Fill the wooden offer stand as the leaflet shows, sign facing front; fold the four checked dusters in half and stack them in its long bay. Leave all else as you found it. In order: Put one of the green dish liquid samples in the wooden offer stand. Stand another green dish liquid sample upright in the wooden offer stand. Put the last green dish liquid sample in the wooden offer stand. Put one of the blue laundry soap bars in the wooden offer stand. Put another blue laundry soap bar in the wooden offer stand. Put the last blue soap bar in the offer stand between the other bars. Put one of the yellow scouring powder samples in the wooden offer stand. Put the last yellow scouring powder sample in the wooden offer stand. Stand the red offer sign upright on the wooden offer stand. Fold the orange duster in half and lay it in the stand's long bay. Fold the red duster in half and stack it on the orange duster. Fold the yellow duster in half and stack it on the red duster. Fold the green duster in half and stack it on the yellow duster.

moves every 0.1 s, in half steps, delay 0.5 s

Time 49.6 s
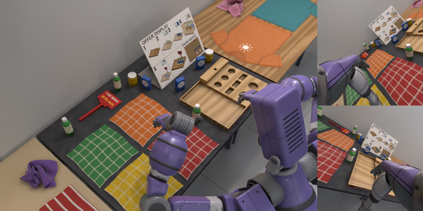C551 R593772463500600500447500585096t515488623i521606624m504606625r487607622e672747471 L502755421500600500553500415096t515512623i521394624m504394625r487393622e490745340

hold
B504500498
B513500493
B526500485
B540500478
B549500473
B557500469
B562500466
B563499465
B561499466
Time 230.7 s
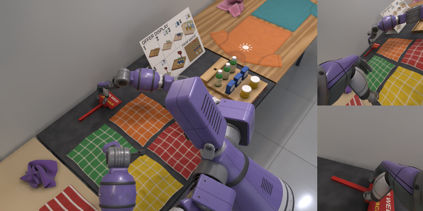C551 R413804511471591470429500570019t515523625i516570625m506543574r490540566e520772500 L453760393500600500546500411062t515492624i524415625m506414626r490460566e468749306

hold
R498502500
R498504500
R498508498
R496510497
R495512495
R495516495
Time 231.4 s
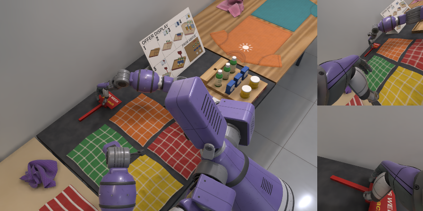C551 R413806511470591470429500570019t515523625i516570625m506543574r490540566e519773499 L453760393500600500546500411062t515492624i524415625m506414626r490460566e468749306

R495516497
R495514497
R495510495
R497510495
R498508498
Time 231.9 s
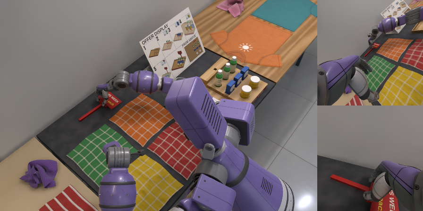C551 R412808510470591470429500570019t515523625i516570625m506543574r490540566e518774499 L453760393500600500546500411062t515492624i524415625m506414626r490460566e468749306

R498506500
R498504500
hold
hold
Rt500506500i500496500
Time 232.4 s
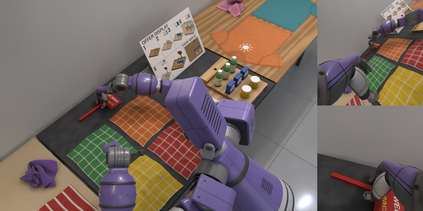C551 R411812509470591470429500570019t515523625i516570625m506543574r490540566e517775497 L453760393500600500546500411062t515492624i524415625m506414626r490460566e468749306

hold
Rt500506500i500496500
R498502500t499506500i499495500
Rt499506500
Rt500506499i500495500
Rt500508499i501494500
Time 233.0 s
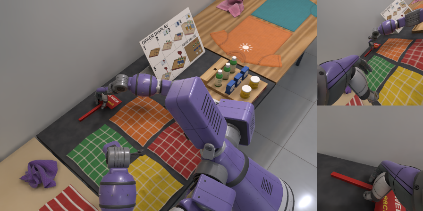C551 R410812509470591470429500570016t515524625i516569625m506543574r490540566e517775497 L453760393500600500546500411062t515492624i524415625m506414626r490460566e468749306

Rt500507499
Ri500494500
Rt499502499i500498499
Rt500512496i502488496m500500498r500500498
Rt501522491i504479490m500500497r500500497
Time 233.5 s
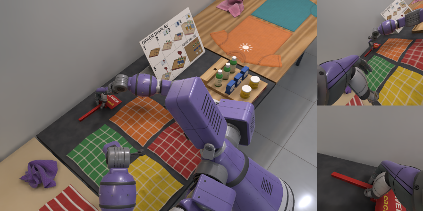C551 R410812509471591470429500570008t515530625i515563626m506543574r490540566e517775497 L453760393500600500546500411062t515492624i524415625m506414626r490460566e468749306

Rt502529487i505474487
Rt502525490i504477490m500500497r500500497
Rt501516495i503486495m500500497r500500497
Rt500512496i501489496m500500497
Rm500500497r500500497
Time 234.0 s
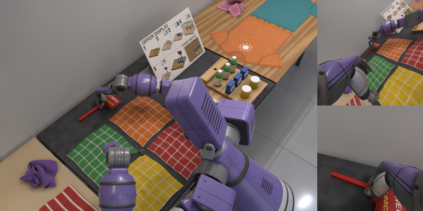C551 R410813509470591470429500570002t516533624i516558625m506544573r490540565e517776497 L453760393500600500546500411062t515492624i524415625m506414626r490460566e468749306

Rm500500497
Rt501512496m500500497r500501497
hold
R502498500m500500497r500501498
R502494500e503490505
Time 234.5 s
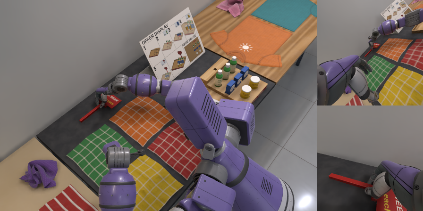C551 R410813509470591470429500570001t516534624i517558625m506544569r490540561e517776497 L453760393500600500546500411062t515492624i524415625m506414626r490460566e468749306

R502490498
R502484498m500501498r500501499
R504482499
R504480499
R504480499
R504478499
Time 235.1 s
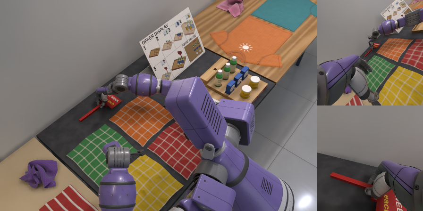C551 R410812509470591470429500570002t516534624i516558625m506544564r490541557e517775497 L453760393500600500546500411062t515492624i524415625m506414626r490460566e468748306

R504478499
R504480499t501515495i502485494r500501500
R504482499t501518494i503482493
R502482498t502521492i504480491
R502484498t503523491i505478490
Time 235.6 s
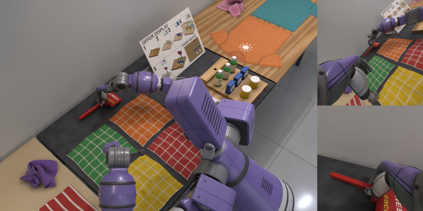C551 R411808508470591470429500570002t516534624i516558625m506545562r490542556e518773499 L453760393500600500546500411062t515492624i524415625m506414626r490460566e468748306

R502488498t503526489i504475488
R502492500t505527489i504474488
hold
R500498500
hold
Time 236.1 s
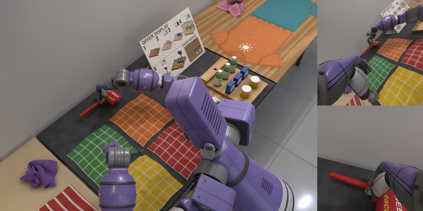C551 R413803508470591470429500570002t515534624i516558625m506545562r490543556e519771500 L453760393500600500546500411062t515492624i524415625m506414626r490460566e468748306

hold
hold
R504496499
R509492498502498500500
R515484497504496501500
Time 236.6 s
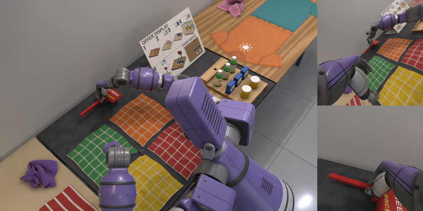C551 R413800508470591470429500570001t515535624i516558625m506545562r490543556e519770500 L453760393500600500546500411062t515492624i524415625m506414626r490460566e468748306

R522478492506496501500
R529470490508494500500t504523490i504477489
R533466488510492500500t504515495i503485494r500500499
R537462487510492500500t503511497i502488496
R540460486510492500500t503513496i501486495e534484521
R540458486512492500500t502516494i501484493e534478521
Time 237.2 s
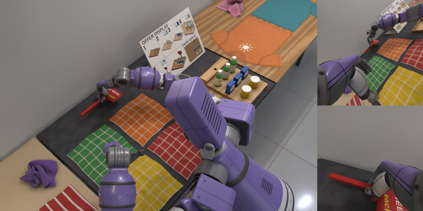C551 R414799508471591471428499570001t515535624i516558625m506545562r490543556e521770502 L453760393500600500546500411062t515492624i524415625m506414626r490460566e468748306

R539460488512492500500t502520493i502481492r500500501
R539462488510492500500t503522491i504479490
R540458486510490502500t503525490i505477489
R541462488512490500500t503527488i505474487
R545464491514490501500i505475488
